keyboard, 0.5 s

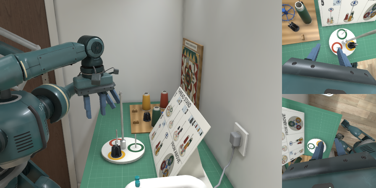R -148 300 673, 0 100 0, -86 0 -51, 36. L -129 417 1040, 49 86 -14, -29 1 -96, 56. Base. Camera 605, 0 33 94, 100 1 0

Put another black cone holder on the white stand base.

L> d39 f19 w110 k1 l2
